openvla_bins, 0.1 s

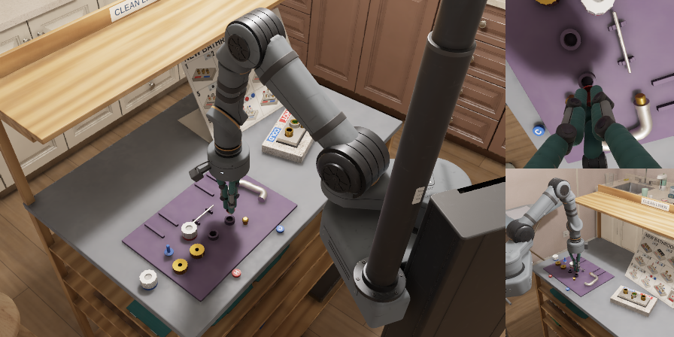R -58 96 1348, -1 72 70, -96 -20 20, 7. Base. Camera 1072, 0 -72 -70

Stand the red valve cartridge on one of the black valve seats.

137 110 133 128 128 128 0 128 128 128
